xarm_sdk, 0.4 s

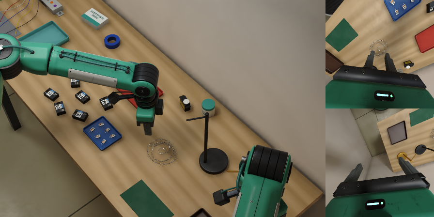R 679 -140 356, 0 0 -100, 0 100 0, 110. L 647 338 136, -1 0 -100, 56 83 -1, 31. Camera 289 -530 1438, 26 55 -79, 88 -47 -4
right.set_servo_cartesian([678.9, -140.3, 356.0, -180.0, -0.1, 179.9])
right.set_gripper_position(850)
left.set_servo_cartesian([646.9, 337.8, 135.7, -179.7, -0.2, 145.8])
left.set_gripper_position(243)

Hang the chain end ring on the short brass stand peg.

right.set_servo_cartesian([678.3, -140.4, 355.5, -180.0, -0.1, 179.9])
left.set_servo_cartesian([672.6, 316.9, 55.2, -180.0, 0.5, 135.3])
